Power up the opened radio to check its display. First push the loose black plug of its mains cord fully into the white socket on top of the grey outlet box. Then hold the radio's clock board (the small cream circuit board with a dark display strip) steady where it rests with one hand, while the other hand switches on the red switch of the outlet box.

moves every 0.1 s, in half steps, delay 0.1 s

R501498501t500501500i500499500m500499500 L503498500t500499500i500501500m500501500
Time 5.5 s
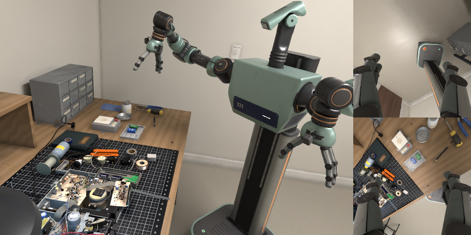C525 R472576550475597500569517571126t500425646i512574647m488574647e516562610 L607600401500600500439500579126t500575645i512426647m488426647e685527402

R497498500t500509500i500491500m500491500 L496498498501496504500t500491500i500509500m500509500
R493500498499498501500t500512500i500488500m500488500e493512496 L486498494503490509500t500488500i500512500m500512500
R486500494494496503500t500511500i500489500m500489500e476544484 L474498487507482516500t500489500i500511500m500511500
R473502489493494504500t500508499i500490499m500490499e485532490 L457496480509474521500t500491500i500511500m500511500
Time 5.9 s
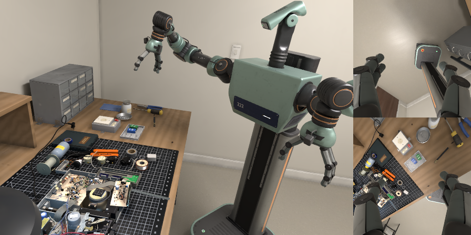C525 R471576550475597499568519571112t500435646i512564647m488564647e516561611 L604600400496600502435496576112t500565646i512436647m488436647e685529401

R468504489493492507500t500507500i500489500m500489500e495506494 L447494473513468526500t500493500i500511500m500511500
R466504485490492507500t500506500i500489500m500489500e500500500 L443492469518462530500t500494500i500511500m500511500
R465504486490492507500t500506500i500488500m500488500e499502499 L443492466520458533500t500494500i500511500m500511500
R462504486491490508500t500507500i500489500m500489500e496508496 L446492463522458532500t500494500i500511500m500511500
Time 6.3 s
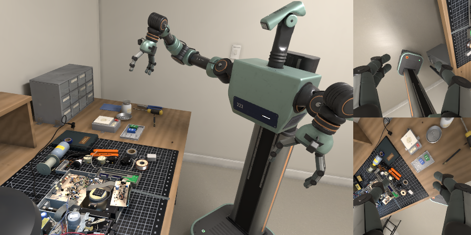C525 R462577546471595490562527574089t500444646i512550647m488550647e514565609 L590599393471595510419470551089t500556646i512450647m488450647e686544394

R461506485491490508500t500508500i500489500m500489500 L447492462525458529500t500493500i500511500m500511500
R461506488491492508500t500508500i500488500m500488500 L449492460528458526500t500492500i500511500m500511500
R459508492493492510500t500508500i500488500m500488500 L453494459529458525500t500491500i500512500m500512500e492570480
R459508492493492510500t500509500i500488500m500488500 L456496459529458525500t500491500i500512500m500512500e492578483
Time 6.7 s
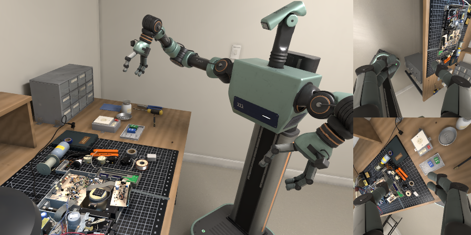C525 R454579543467593483556534576069t500452646i512538647m488538647e512568607 L579597385451586516417448520071t500549646i512461647m488461647e686555390

R461508490493492510500t500509500i500495500m500495500 L460498455530458524500t500491500i500512500m500512500e490558487
R461506490495494510500t500510500i500495500m500495500 L463502452533460521500t500491500i500512500m500512500e496534496
R461508493495494510500t500512500i500496500m500496500e486528483 L465490454533462524500t500489500i500506500m500506500e496526496
R459510495495494510500t500501500i500498500m500498500e486534483 L463472452532464528500t500488500i500505500m500505500e492548497
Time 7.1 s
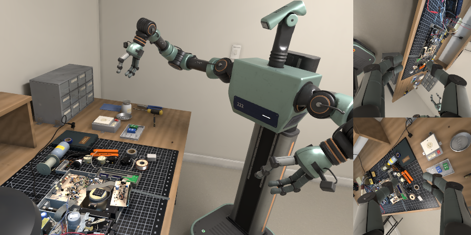C525 R444581541462589477549541577050t500463646i512530647m488530647e510573605 L569597375432571517427435480046t500538646i512475647m488475647e684568388

R462512497497494511500t500513497i500488497m500488497e490528487 L463446447527466532500t500487500e482572492
R460512499497494511500t500505500i500499500m500499500e492522488 L463418441523466536500t500494498i500506498m500506498
R462514497497494511500t500515497i500490498m500490498e493522487 L466404441524468537500t500480492i500517494m500517494
R462512500500494511500t500500501i500504501m500504501e492520486 L471404443529470536500t500497500i500499500m500499500
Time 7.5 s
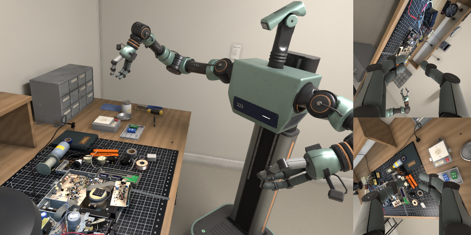C525 R434584540455585472541547578032t500474645i512523646m488523646e508580601 L559580361411546508457427446023t500523644i512482645m488482645e678584386

R462516500500496511500 L472412444534472534500i500496501m500496501
R462516500500496511500i500506501m500506501 L473420443539472532500i500491503m500491503
R462518503501494510500 L472434444542474529500t500503501i500496501m500496501
R462518503503494511500 L470448448545478527500
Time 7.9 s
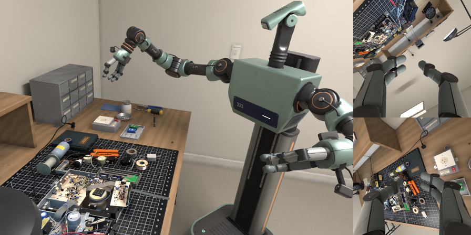C525 R426588540451582471535549580036t500473645i512526647m488526647e507583599 L554564349403525500484438424026t500522646i512479646m488479646e669592384

R462520503503496511500 L465462454549482523500
R465522503504496510500 L462476459552484520500
R466524505504496510500 L456492465553486516500
R467524506504496510500 L451508472553488510500
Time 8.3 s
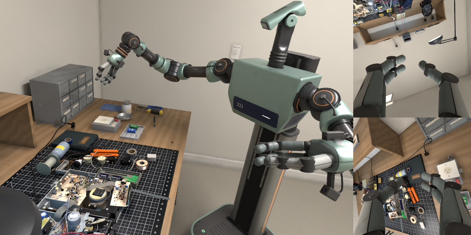C525 R417593540446579471528550582038t500472646i512527647m488527647e505588596 L545557339401511494502470405027t500523645i512478646m488478646e652600382

R469524508507496510500 L445520477555490506500
R469526505507496510500 L442532486554492502500
R469528505507496510500 L437542494555492497500
R472530505508496509500 L432550501555492495500
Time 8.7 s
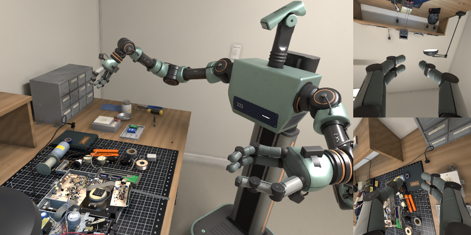C525 R409599541441576472522548585038t500472646i512527647m488527647e504592592 L532563334401511492510511401027t500523645i512478646m488478646e635605384

R473530506508496509500 L429558509557492493500
R474530508510496507500 L429564518555494489500
R476532506511494509500 L430570528554494487500
R477532505511494509500 L430574536554494485500
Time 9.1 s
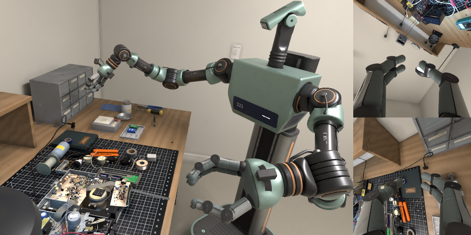C525 R402607543437574476515542590038t500472646i512527647m488527647e504598588 L513579338403523494518555418027t500523645i512478646m488478646e616609390

R480534505513496507500 L432578545553494480500
R479536504513496507500 L432580553552494479500
R482536504513494507500 L436580560547494477500
R483536502514494506500 L439582569547494474500
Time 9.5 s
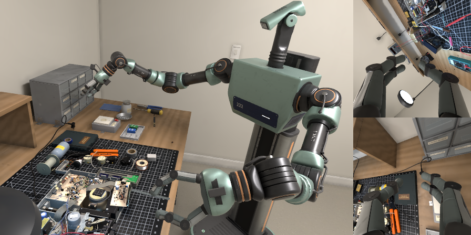C525 R397614544435573480510535593038t500472646i512527647m488527647e503601584 L500595348407537501529576442027t500523645i512478646m488478646e606610396

R484538504514494506500 L444580575546492473500
R487538501514492506500 L451574576542492471500
R489538500515492505500 L457574585540492470500
R489538500515494505500 L461570589538490470500
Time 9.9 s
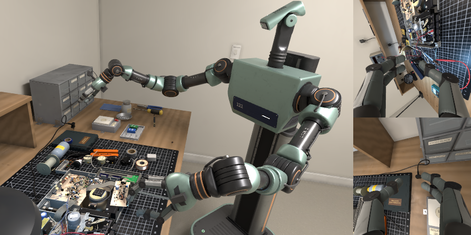C525 R393624544433572484503524597038t500472646i512527647m488527647e504605580 L487613365416554511549582471027t500523645i512478646m488478646e594610406

R490538498515492505500 L465568594536490468500
R493542498515492505500 L470564600534490466500
R494540497515492505500 L476558603529490464500
R494540497517492503500 L481554606526490464500
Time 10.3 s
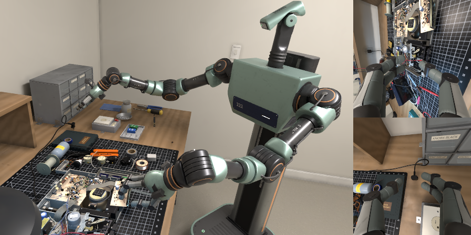C525 R390633544432572488497513599038t500472646i512527647m488527647e504609576 L480629386431569522570571497027t500523645i512478646m488478646e584610417

R497538497517492503500 L486548601524488464500
R499530496514492503500 L492538587518490469500
R502522496511494500500 L498526571513492476500
R502512496507496502500 L503516547509494483500
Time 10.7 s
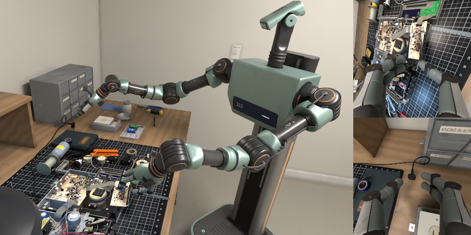C525 R389642544431572492490501600038t500472646i512527647m488527647e505612572 L477639407448580529585551513027t500523645i512478646m488478646e577608427

R503506497504498502500 L503510527506496489500
L504502510
hold
hold
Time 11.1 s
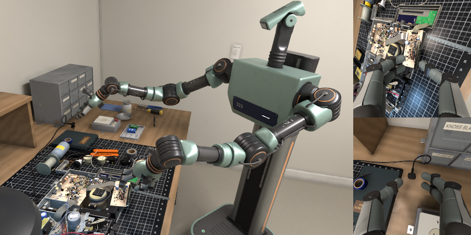C525 R388643543431572493489499599038t500472646i512527647m488527647e505613570 L477641413452583530588545517027t500523645i512478646m488478646e575607431

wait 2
R504496502
R506494500 L504496499
R506494500 L506494500
L506496500
hold
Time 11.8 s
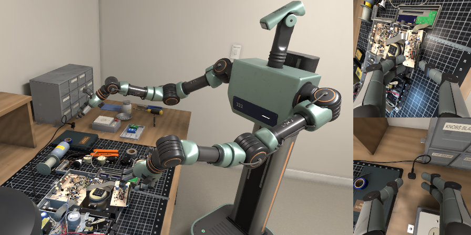C525 R389643543431572493489499599038t500472646i512527647m488527647e505613571 L477641412452583530588545517027t500523645i512478646m488478646e575608431

hold
R496510498
R489526497499504501500
R482542495498506504500
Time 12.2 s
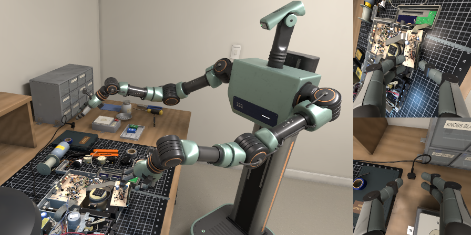C525 R387646543431572494490499600038t500472646i512527647m488527647e504614568 L477641412452583530588545517027t500523645i512478646m488478646e575608431

R476548495498506504500
R476544495
R479530498
R484520498
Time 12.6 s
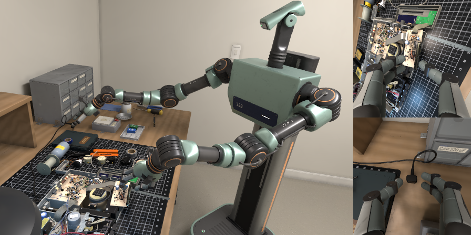C525 R381656542429571495493500600038t500472646i512527647m488527647e502612560 L477641412452583530588545517027t500523645i512478646m488478646e575608431

R490512498
R499504499
hold
hold
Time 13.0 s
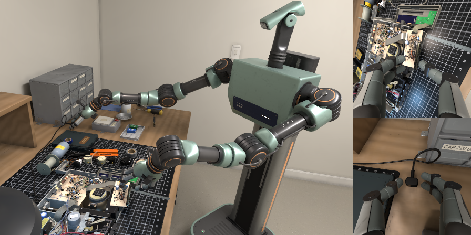C525 R380658542429571495493500600038t500472646i512527647m488527647e500611557 L477641412452583530588545517027t500523645i512478646m488478646e575608431

hold
Rt500509500i500492500m500492500
R503496500t500512500i500488500m500488500
Rt500512500i500488500m500488500
Rt500505499i500496499m500496499
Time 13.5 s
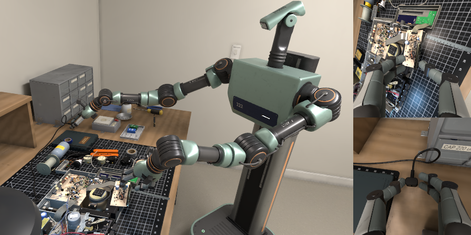C525 R380658542429571495493500600022t500480646i512519647m488520647e500611557 L477641412452583530588545517027t500523645i512478646m488478646e575608431

Rt500518491i500487494m500486494
Rt500534479i500476487m500473486
Rt500541471i500469483m500465481
Rt500538473i500474486m500464480
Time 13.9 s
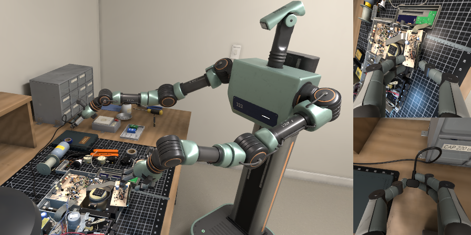C525 R380658542429571495493500600014t500485644i512513644m488519646e500611557 L477641412452583530588545517027t500523645i512478646m488478646e575608431

Ri500473487m500463480
Rt500537474
Rm500463479
hold
